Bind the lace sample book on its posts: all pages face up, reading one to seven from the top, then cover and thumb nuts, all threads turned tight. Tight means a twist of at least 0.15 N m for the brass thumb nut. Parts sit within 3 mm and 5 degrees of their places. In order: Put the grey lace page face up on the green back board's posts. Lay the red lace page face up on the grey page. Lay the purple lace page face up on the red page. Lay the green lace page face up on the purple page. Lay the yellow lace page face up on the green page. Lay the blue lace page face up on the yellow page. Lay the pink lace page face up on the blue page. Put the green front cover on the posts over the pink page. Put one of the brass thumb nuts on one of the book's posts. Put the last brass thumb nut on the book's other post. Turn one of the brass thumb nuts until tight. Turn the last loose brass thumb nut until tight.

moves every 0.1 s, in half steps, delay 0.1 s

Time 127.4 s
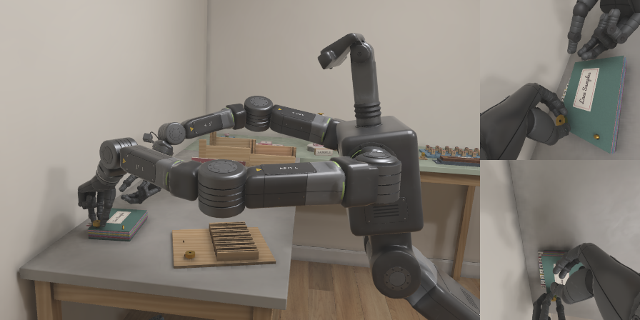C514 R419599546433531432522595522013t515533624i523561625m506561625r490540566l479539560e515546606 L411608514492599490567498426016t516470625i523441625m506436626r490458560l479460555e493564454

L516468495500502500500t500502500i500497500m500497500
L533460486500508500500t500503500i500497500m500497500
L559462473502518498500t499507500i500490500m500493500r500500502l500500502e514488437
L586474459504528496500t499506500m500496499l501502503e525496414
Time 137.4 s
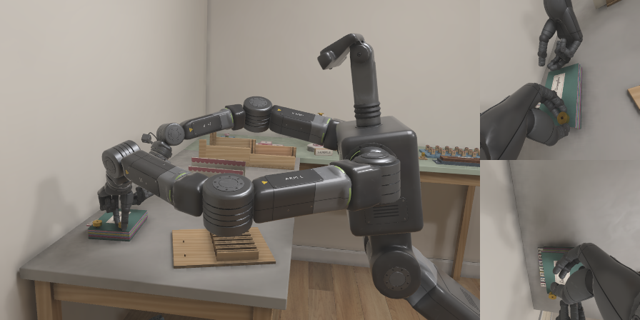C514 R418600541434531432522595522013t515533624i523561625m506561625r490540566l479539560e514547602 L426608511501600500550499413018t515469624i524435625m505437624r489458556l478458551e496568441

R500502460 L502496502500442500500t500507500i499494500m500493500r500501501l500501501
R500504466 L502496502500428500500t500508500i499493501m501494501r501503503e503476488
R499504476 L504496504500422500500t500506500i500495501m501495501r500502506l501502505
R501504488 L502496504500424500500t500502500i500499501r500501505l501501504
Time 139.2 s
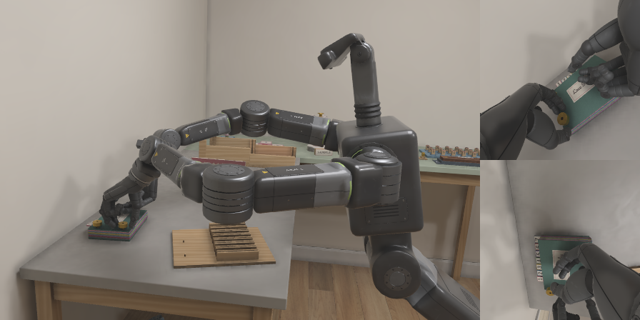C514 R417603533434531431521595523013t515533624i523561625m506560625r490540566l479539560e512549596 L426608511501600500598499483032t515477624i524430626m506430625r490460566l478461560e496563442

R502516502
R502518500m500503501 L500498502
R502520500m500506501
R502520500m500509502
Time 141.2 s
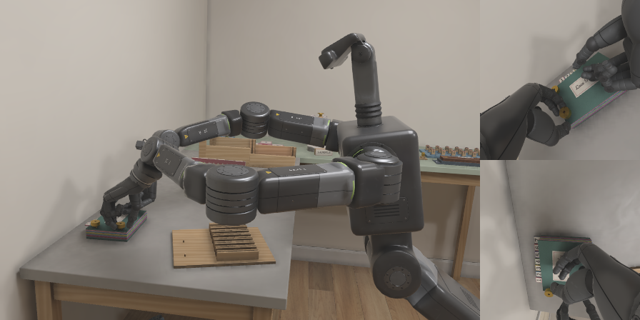C514 R417603533434532432522595523013t515533624i523561625m506560625r490540566l479539560e511550594 L428608508499600500599501484032t514474625i525423627m506431626r490460565l478461559e497562438

R506526504m501522502 L512504541t500500499i498510499m500501500
R506526504 L500502542t502498499i498512498m500504499
R506526502496500502500 L480502529t502498500i498511498m501509498
L468500504i500503499m500511497
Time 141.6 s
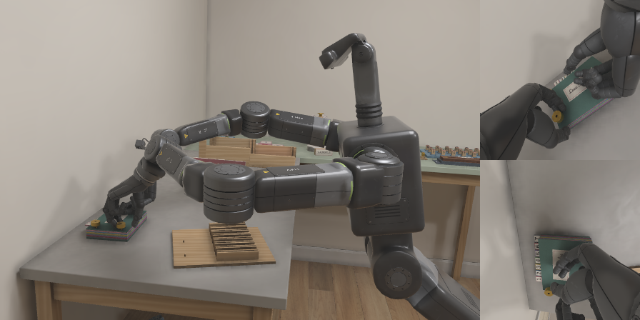C514 R417603533434532432522595523014t515533624i523561625m506562626r490540566l479539560e511550594 L427608514500600500599500484027t514474624i523434625m506430626r490460566l478461559e495563444

R506526504m501519502 L473498483m500506498
L486498471i501498501m500501500
Rm501518502 L496498466m500498501e509494473
L508500467
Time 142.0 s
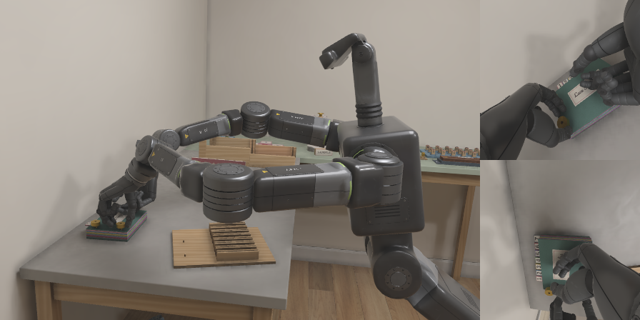C514 R417603533434532432522595523014t515533624i523561625m507563626r490540566l479539560e511550594 L423608510500600500599500483027t517476625i524433626m506435625r490460566l478461559e496563443

Rm500517501 L529498474t497497499
L536498494t499499500
L527498519
Rm500517502 L518500539t501500500i499507498
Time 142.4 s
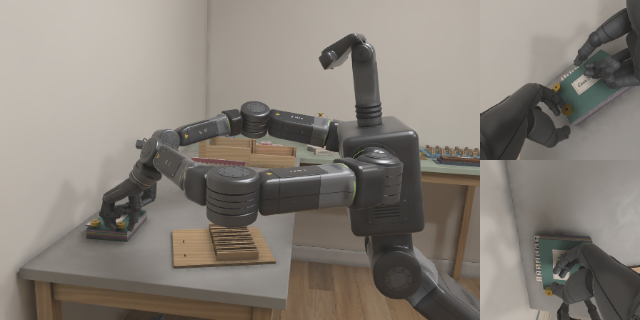C514 R417603533434532432522595523014t515533624i523561625m506562625r490540566l479539560e511550595 L428608507499600500599501484030t514473625i524424627m506433625r490460566l478461559e497562438

L515500551i499511498
L500500544i499513498
Rm501516502 L480500529i499510498
L468502506i500502500m501508498
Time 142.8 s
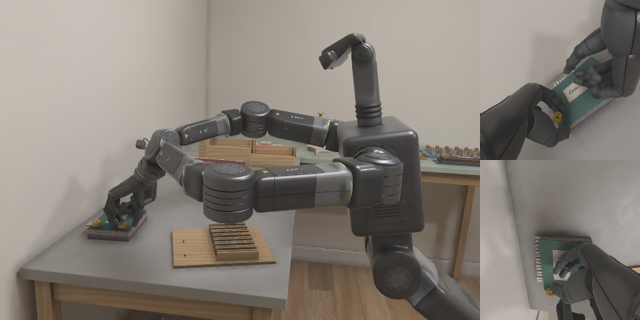C514 R417603533434532432522595523014t515533624i523561625m506562625r490540566l479539560e511550595 L427608514500600500599500484025t515473624i523436625m506431626r490460566l478461559e495563444

L471500484i500497501m500503499
Rm501515502 L484500471i500496501
L494498464m500499500e509494473
R504526504 L508500465t495496499
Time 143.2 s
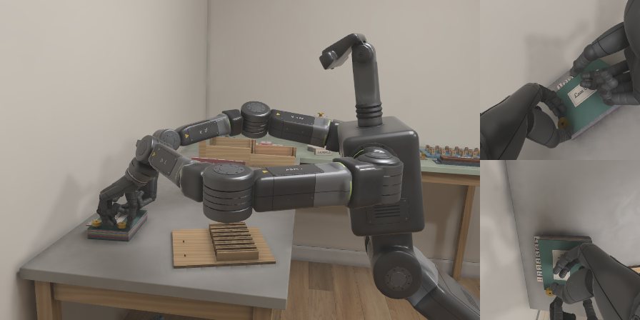C514 R417603533434532432522595523014t515533624i523561625m506562626r490540566l479539560e511550594 L424608510500600500599500483029t518478625i523433626m506434625r490460566l478461559e496563443

Rm501514502 L527498474t495494499
L534500496t498498500
L525498521t500499500
Rm500513501 L516500539t501501500
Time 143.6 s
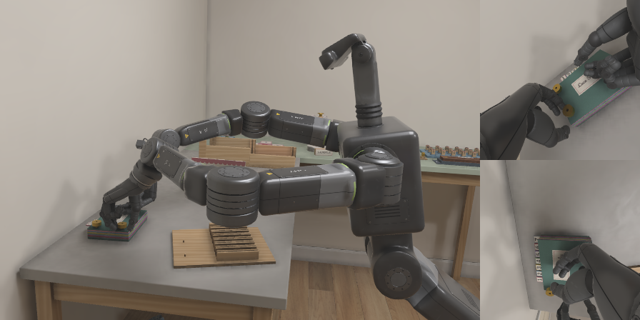C514 R417603533434532432522595523014t515533624i523561625m507563626r490540566l479539560e511550595 L428608507499600500599501484028t514473624i524426627m507433625r490460566l478461559e497563438

L513500549i500509498
Rm500512501 L500500542i500511498
L480500529i500508498
L466500504i500501500m500507498
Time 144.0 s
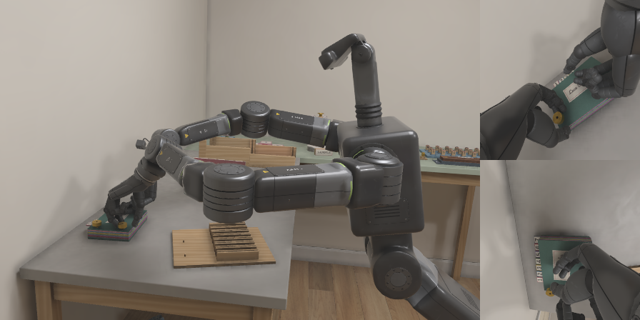C514 R417603533434532432522595523013t515533624i523561625m506561625r490540566l479539560e511550595 L427608514500600500599500484025t515473624i524436625m507431626r490460566l478461559e495563444

Rm501513502 L471500482i500498501
L486500471i500497501m500501500
L494500464m500499501e509496475
L506500466t496495499e510494469
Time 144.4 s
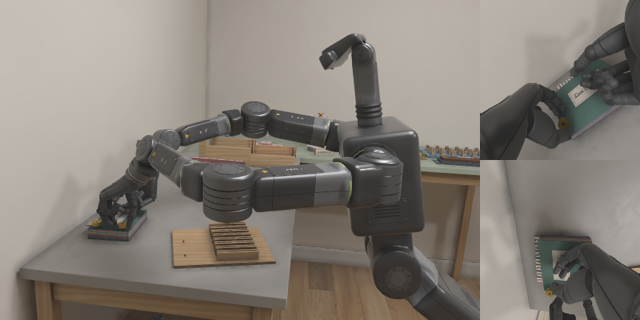C514 R417603533434532432522595523013t515533624i523561625m506561625r490540566l479539560e511550595 L424608510500600500599500483030t518478625i524434625m506434625r490460566l478461559e496563443

L527498474t496494499
R504526502 L536500496t499497500
L525498519t500499500
L516500539t501501500
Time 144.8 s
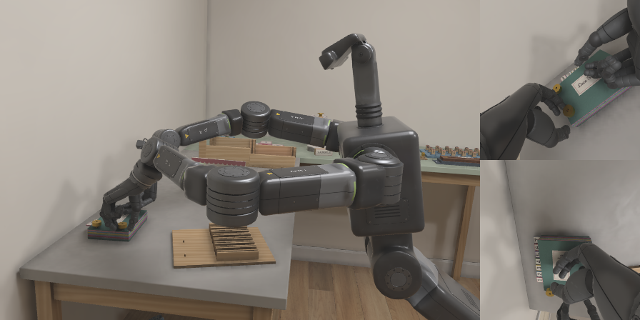C514 R417603533434532432522595523013t515533624i523561625m506561625r490540566l479539560e511550595 L428608507499600500599501484028t514473624i524426626m506433626r490460566l478461559e497562438

L513500551i500508499
L498500542i499510498m500501499
L477502527i499508498m501506498
L466502504i500501500m500507498
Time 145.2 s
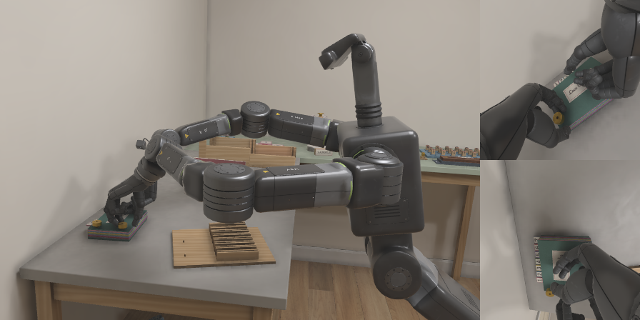C514 R417603533434532432522595523013t515533624i523561625m506561625r490540566l479539560e511550595 L427608514500600500599500484025t515474624i523435625m506431626r490460566l478461559e495563444

L471500484i500498500m500503499
L486498473i500497501m500500501
L494498462m500499500
Rm500514502 L506500464t495495499e512494467
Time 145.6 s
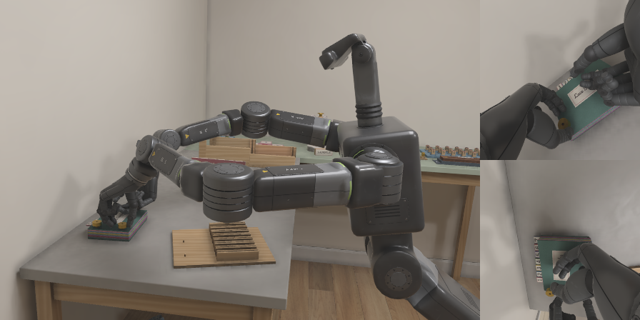C514 R417603533434532432522595523013t515533624i523561625m506560625r490540566l479539560e511550595 L424608510500600500599500483030t518478625i523433625m506433625r490460566l478461559e496563443

L527500474t495493499
L536498496t499497500
R504526502 L527500519
L516500539t501501500
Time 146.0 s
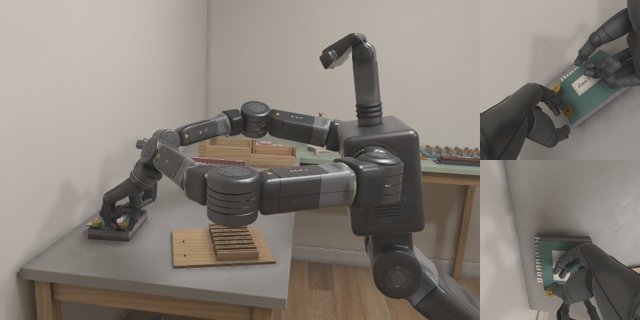C514 R417603533434532432522595523013t515533624i523561625m506561625r490540566l479539560e511550595 L428608507499600500599501484028t514472624i523427626m506433625r490460566l478461559e497562438

Rm501515502 L513502551t501501500i501508498
L502502542i500510498
L490500529i500508498
L485500513i500501500m501507498
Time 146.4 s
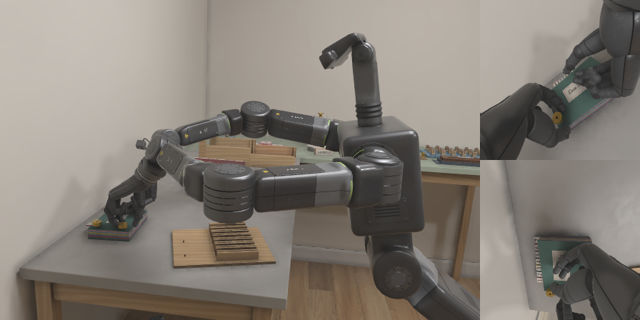C514 R417603533434532432523595523013t515533624i523561625m506561625r490540566l479539560e511550595 L428608514500600500599500484026t515473624i524435625m506430626r490460566l478461559e495563444

Li500498501m500505499
Lm500501500
L498498500
hold
hold
